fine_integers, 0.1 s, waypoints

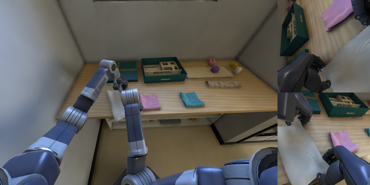R 458 36 867, -8 38 -92, 73 -60 -31, 37, tips 15 21 125, 21 73 126, 4 73 125, -12 71 122, -28 72 110. L 652 108 867, 15 38 -91, -35 88 31, 36, tips 15 -21 124, 21 -72 125, 4 -72 125, -12 -73 122, -28 -74 109. Base. Camera 113 -3 1415, 67 -4 -74, -5 -100 0
45761,3559,86694,-25109,-11261,-1188,3737,1475,2055,12457,2087,7279,12566,381,7306,12538,-1243,7076,12200,-2838,7191,10977,65239,10807,86734,-4761,28391,5270,3554,1524,-2126,12417,2125,-7191,12549,364,-7167,12536,-1236,-7293,12163,-2791,-7383,10936,0,0,0

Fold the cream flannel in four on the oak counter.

45921,3200,86851,-25142,-11307,-1316,3850,1462,1888,12478,2085,7375,12595,377,7409,12562,-1249,7423,12200,-2805,7575,10905,65351,10474,86953,-4761,28397,5268,3777,1540,-2021,12411,2123,-7342,12543,367,-7306,12544,-1261,-7284,12218,-2802,-7540,10928,-3,-22,0
